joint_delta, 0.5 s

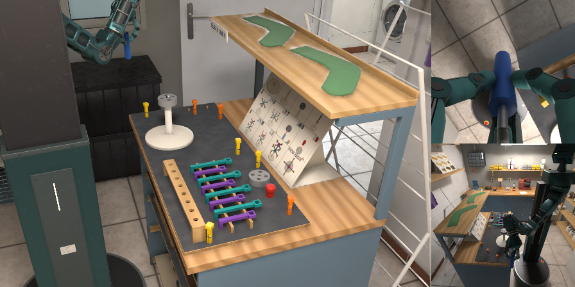R joints 58 41 98 55 -112 124, 435 -357 291, 23 -6 -97, -85 -50 -17, 20, tips 0 -18 152, 15 9 152, -16 9 152. Torso joints 786. Base. Camera -1333 -52 834, 80 -32 -51, -36 -93 1

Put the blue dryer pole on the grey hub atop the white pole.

R500500500500500500485t500509496i488493494m510492494 B354500500
